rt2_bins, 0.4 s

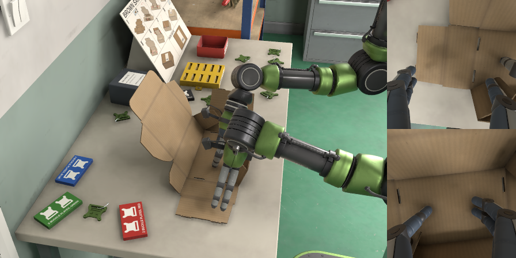R 482 -22 21, 25 -3 -97, 0 -100 3, 74, tips 0 -46 145, 12 46 147, -12 45 146. L 434 132 45, 20 7 -98, 4 -100 -7, 126, tips 0 75 145, 12 -74 147, -12 -74 147. Base. Camera 278 985 868, 21 -77 -60, -97 -26 -1

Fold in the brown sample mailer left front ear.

0 128 128 128 128 128 128 89 128 127 128 128 128 128 128 128 128 123 124 126 128 128 128 0 128 129 128 128 128 128 128 128 128 128 128 128
